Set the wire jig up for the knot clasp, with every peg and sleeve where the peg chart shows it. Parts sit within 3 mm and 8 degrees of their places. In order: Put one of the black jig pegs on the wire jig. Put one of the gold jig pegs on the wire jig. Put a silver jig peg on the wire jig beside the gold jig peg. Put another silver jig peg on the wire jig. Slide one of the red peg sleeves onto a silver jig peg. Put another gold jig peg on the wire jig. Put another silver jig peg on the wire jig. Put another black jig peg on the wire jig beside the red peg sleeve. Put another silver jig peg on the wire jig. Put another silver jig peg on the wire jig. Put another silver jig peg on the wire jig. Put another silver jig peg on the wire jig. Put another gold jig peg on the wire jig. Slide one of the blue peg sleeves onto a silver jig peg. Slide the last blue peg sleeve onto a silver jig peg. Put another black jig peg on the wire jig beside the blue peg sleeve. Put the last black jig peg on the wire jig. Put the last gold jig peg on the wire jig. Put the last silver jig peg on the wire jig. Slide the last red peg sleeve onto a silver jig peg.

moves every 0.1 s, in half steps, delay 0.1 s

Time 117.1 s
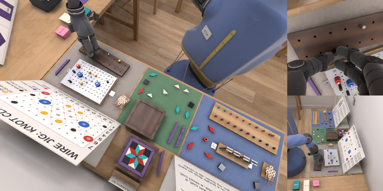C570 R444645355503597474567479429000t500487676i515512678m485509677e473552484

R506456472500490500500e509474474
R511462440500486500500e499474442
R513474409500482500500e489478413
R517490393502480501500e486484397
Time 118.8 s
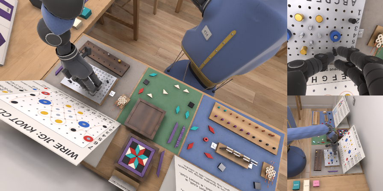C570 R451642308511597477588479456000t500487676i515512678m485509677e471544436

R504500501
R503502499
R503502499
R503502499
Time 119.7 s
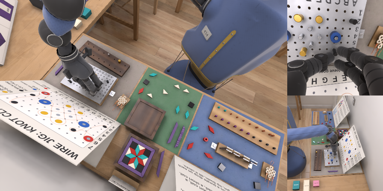C570 R451644308511597477588479456000t500487676i515512678m485509677e471545436

R503504499t500498500i500502500m500502500
Rt500497500i500503500m500503500
R503490499t500496500i500505500m500505500
R504480501t500495500i500505500m500506500
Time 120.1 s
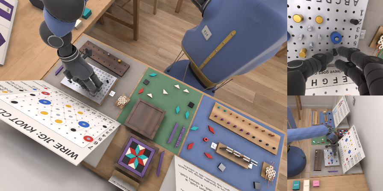C570 R451645308511597477587479456005t500485676i515514678m485510677e470545436

R510472508500498500500m500506501
R516472521m500505501
R531478543500494500500
R545488563500492500500e507492564
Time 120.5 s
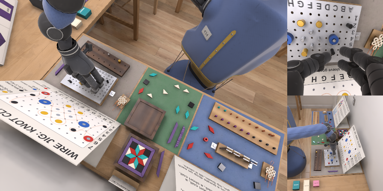C570 R453640311511597477588479457015t500481676i515518678m485517678e472543439

R554492575501490498500e508494573
R557494578501490498500e507498577
R558498580501490498500e508502579
R558498580501488498500
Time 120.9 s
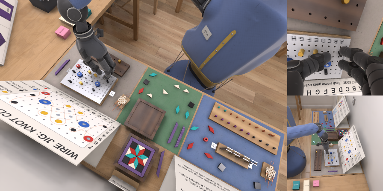C570 R465639328513597477591479464015t500481676i515518678m485517678e474541455

R554500575503490499500
R550504569503490499500
R538508550
R523510530501494498500e503506529
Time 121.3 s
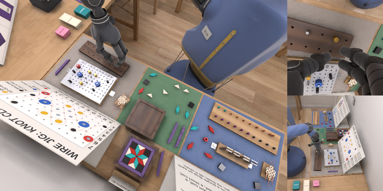C570 R475640344514597478593479471015t500481676i515518678m485517678e476543471

R512508513e503502510
Re499502502
hold
hold
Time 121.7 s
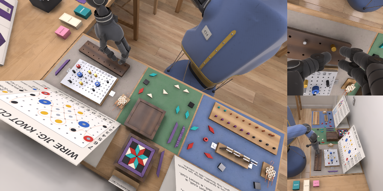C570 R477641346516596479594479472015t500481676i515518678m485517678e476543475

R503512499
R503526499
R502526501
R502516501
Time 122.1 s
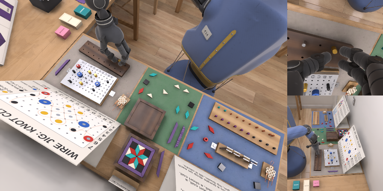C570 R477645346516596479594479472015t500481676i515518678m485517678e475545475

R503506499
hold
Rt500499501
hold
Rt500502501i500495500m500497501
Rt500504501i500494500m500496501
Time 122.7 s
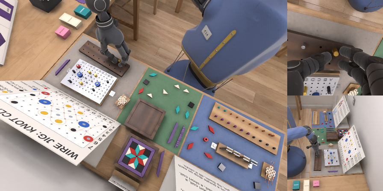C570 R477646346516597479594479472015t500481676i515518678m485517678e474546474

Rt500504500m500495500
Rt500505500i500494499m500494499
Rt500505500i500499500m500494500
Rt500499500m500495500
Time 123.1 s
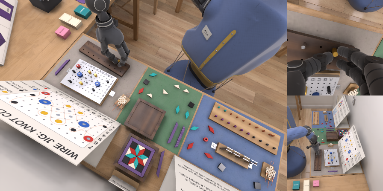C570 R477647346515597479594479472006t500485677i515513679m485513678e474546474

Rt500501500i500498499m500500499
Rt500503499i500494498m500499499
R502496501t500504499
R502486501
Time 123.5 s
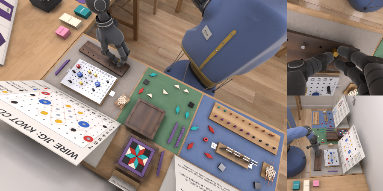C570 R477647346516597479594479472003t500486677i515514679m485509677e474546474

R501472498t500504498m500499499
R495458490502498501500i500494498
R486454480502496501500
R463464455500494500500e503480455
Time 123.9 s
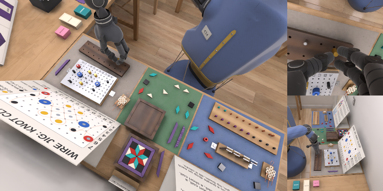C570 R476642346516597479594479473002t500487676i515513679m485508677e476544474

R441478434500492500500e498482429
R428488421499490502500e492488410
R427494419499490502500e489494405
R428498421499490502500e490500403
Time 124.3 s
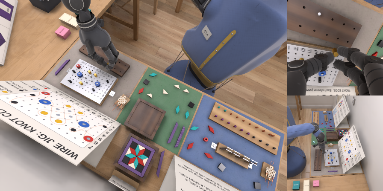C570 R465636333517597480595479478002t500487676i515513679m485508676e476540459

R428500421499490502500e493504400
R433508427499490502500e493510406
R444518437499492502500e491514418
R465524462499494504500
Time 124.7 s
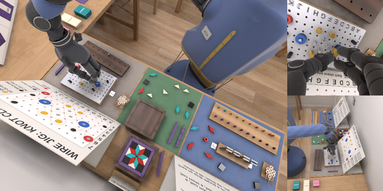C570 R450637317519597482597478486002t500487676i515513679m485508676e475539438

R488526485
R499514497
hold
R503498499
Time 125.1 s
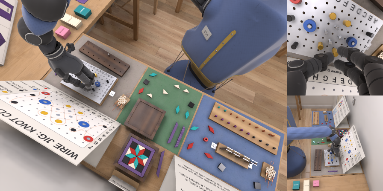C570 R445642311519597482597479489002t500487676i515513679m485508676e473542431

hold
hold
R502498501
R502500501
R502502501
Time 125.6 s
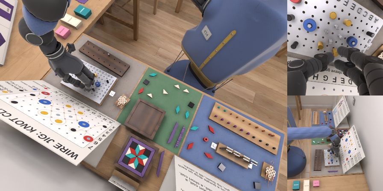C570 R445642311518597482597480489002t500487676i515513679m485508676e473542431

R502502501
R502502501
R503502499
hold
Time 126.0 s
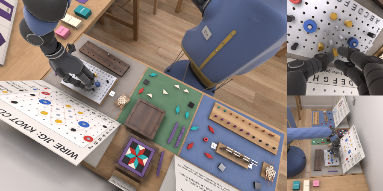C570 R444643311518597482597480489002t500487676i515513679m485508676e473542432

hold
hold
R504500501t500501500i500497499
R504504499t500501500i500499500
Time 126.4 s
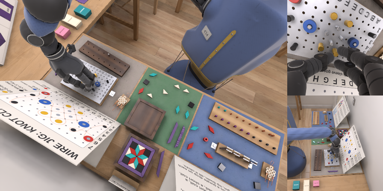C570 R444644311518597482597480489002t500487676i515513679m485508676e473543431

R503504499t500498500i500502500m500502500
R503498499t500497500i500503500m500503500
R502488501t500496499i500504499m500505500
R504478501t500495500i500505500m500506501
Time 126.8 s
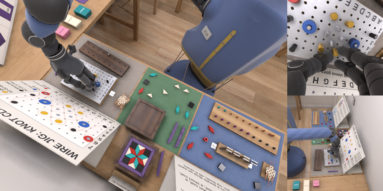C570 R445644311518597482597480489006t500484677i515515679m485510676e473543432

R507470509t500497500i500503499m500506501
R512466521m500505501
R524472547
R536482572m500502501e507490575
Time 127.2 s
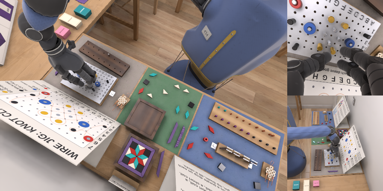C570 R445639314518597482597480489014t500481676i515519678m485516677e474541434

R543490588e505496593
R546494591e506500596
R546498591i500499500m500501500e507504594
R545498593e511506595
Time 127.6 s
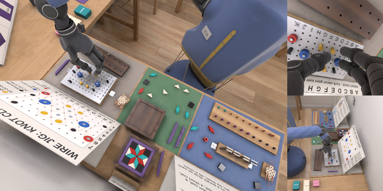C570 R453637331517597481597480489015t500481676i515519678m485518678e476539454

R544502586e511510587
R538506577e508514577
R527514554e503514552
R516518531e497512527
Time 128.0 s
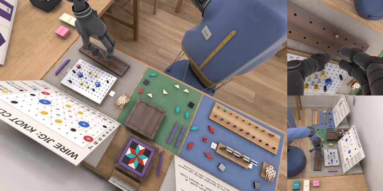C570 R462638350517597481597480489015t500481676i515518678m485518678e478541474

R509512512e497510509
Re497506501
hold
hold
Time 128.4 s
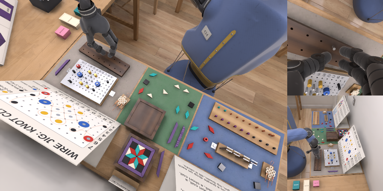C570 R464641354518597482597480489015t500481676i515518678m485518678e478542478

R502514501t500503500i500497500m500497500
R502526501t500503499i500498499m500498499
R503526499t500502500i500497500m500497500
R504516499t500502499e484522503
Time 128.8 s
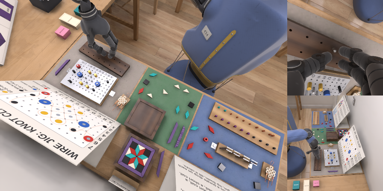C570 R464644355518597482597480489012t500483676i515516678m485517678e477544478

R504506499t500500501i500499501e486520504
Rt500502500i500499500m500499500
R503498499t500503499i500498499m500498499
Rt500499500i500501500m500499500
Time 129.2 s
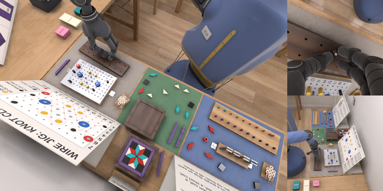C570 R464647355518597482597480489008t500485676i515515678m485515678e475546478

Rt500503500i500496500m500496500
hold
Rt500503501m500496500
Rt500504501i500495500m500495500
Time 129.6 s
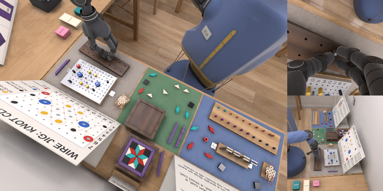C570 R464647354518597482597480489002t500487676i515512678m485512678e475546478

Rt500504500i500495500
Rt500501499i500499499m500500499
R503496499t500502498i500497498m500500499
R503486499
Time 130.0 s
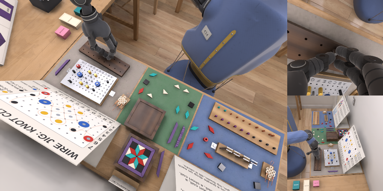C570 R464647354518597482597480489000t500489677i515511678m485509677e475546478

R501472496t500504499i500495499m500497500
R501462485500496500500
R501460468500490500500
R496470435500486500500e500474428
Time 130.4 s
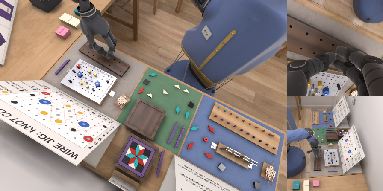C570 R464641352519597482597480491000t500490676i515510679m485507677e476544477

R494480404500482500500e495474394
R491490388500480500500e493482378
R491496388500480500500e493490376
R490498390500480500500e497494378
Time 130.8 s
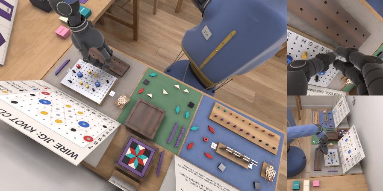C570 R462638332521597486598479504000t500490676i515510679m485506677e476539456

R492500391499480502500e501498379
R493504395497482501500e505504385
R494510411497484501500
R496518441497488501500
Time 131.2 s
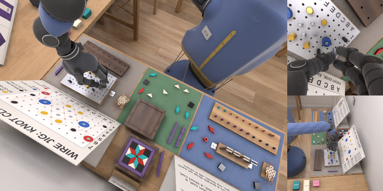C570 R460639309524597489596478518000t500490676i515510679m485506677e477537429

R499522472497494501500
R500514494
R503502499499500502500
R504496499499500502500
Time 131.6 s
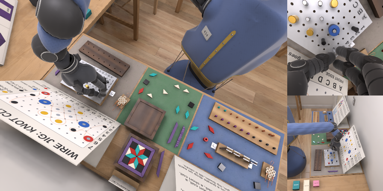C570 R459643304524597489595479523000t500490676i515510679m485506677e477539420

hold
hold
R502500501
hold
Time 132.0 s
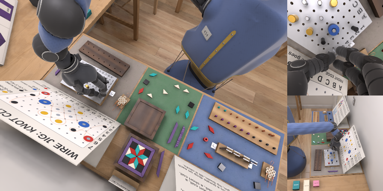C570 R460642304523597489595480523000t500490676i515510679m485506677e477539420

R504500501
R504502499
R503504499
R503504499
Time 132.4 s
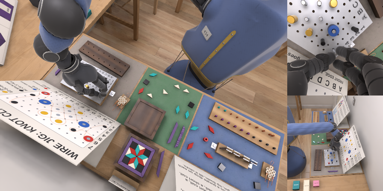C570 R460643304523597489595480523000t500490676i515510679m485506677e477540421

hold
hold
hold
R502500501t500502499i500498499
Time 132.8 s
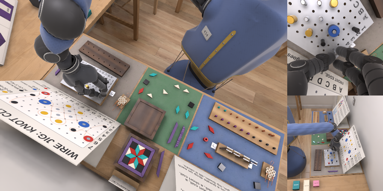C570 R460644304523597489595480523000t500490676i515510679m485506677e477540421

R502502501t500501500i500499500
R503502499t500498500i500502500m500502500
Rt500497500i500503500m500503500
R503488499t500496500i500504500m500505500
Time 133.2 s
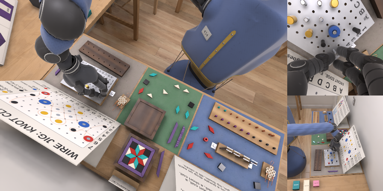C570 R460645304523597489595480523000t500488677i515512679m485507677e476540421

R507476498500498500500t500492500i500507500m500510501
R522466491501494503500t500492500i500508500m500511501
R543460481503490503500i500506499
R573468469502486505500i500503499
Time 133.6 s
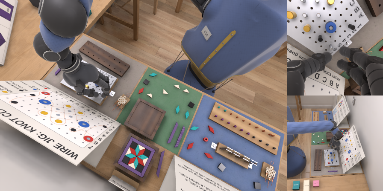C570 R462640303523597490595480526015t500481677i515519679m485516678e478538420

R594482462502482505500
R603494456502482505500t500499500m500501500e531480456
R603496456502482505500m500501500
R605496457500482506500
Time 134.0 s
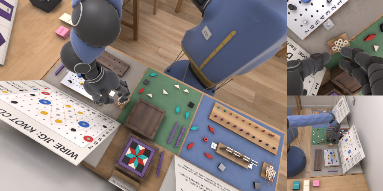C570 R482637295520598495592484537019t500479677i515520678m485519678e485532412

R605498457500480506500
R603496456501482504500
R605496457501482504500e537486445
R605498457501482504500e541486445
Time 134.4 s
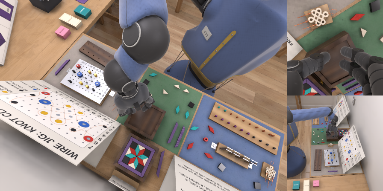C570 R504637285516599498586487549020t500478677i515520678m485520678e493529402

R605498457500482506500
R605498457500480506500
R602496458499480504500
R605498457499482504500
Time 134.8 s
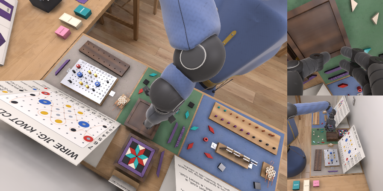C570 R526637276511599500579491561020t500478677i515520678m485520678e504525389

R604498459498482506500e556490444
R606498459498482506500e564488444
R606498459498482506500
R602500458498482506500
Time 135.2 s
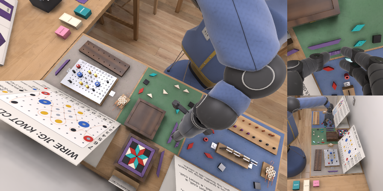C570 R549637268506600501570495571020t500478677i515520678m485520678e516522377

R600502457499482504500
R594518462499482504500
R581534469499484504500e535522444
R554540481497488503500e503534455
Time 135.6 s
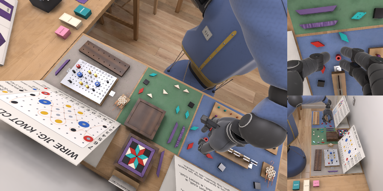C570 R570640259502600501560498580020t500478677i515520678m485520678e531522365

R522534491497492503500e485532471
R506520500e486518486
R501504503500498500500
hold
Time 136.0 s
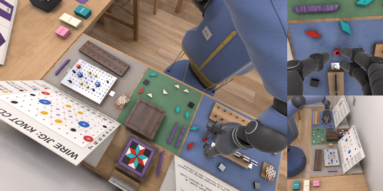C570 R574646257501600500556500583020t500478677i515520678m485520678e531528358

hold
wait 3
R499498502
hold
R501498503
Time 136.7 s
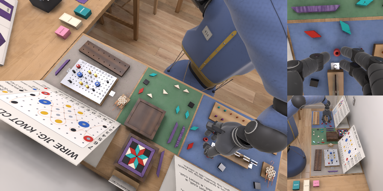C570 R574646257501600500555499583020t500478677i515520678m485520678e531528358

hold
hold
R501514503
R501530503
R501530503
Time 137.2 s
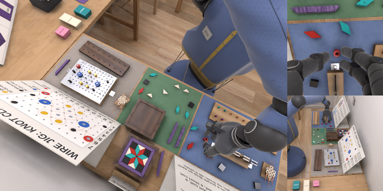C570 R574648258501600500555500583020t500478677i515520678m485520678e530529357

R501518503
R502508501
R502502501
hold
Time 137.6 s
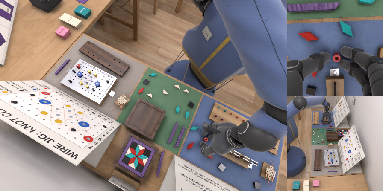C570 R574652258501600500555499583020t500479677i515520678m485520678e529530356

hold
Rt500505500i500495500m500495500
hold
Rm500495500
Rt500505500i500495500m500495500
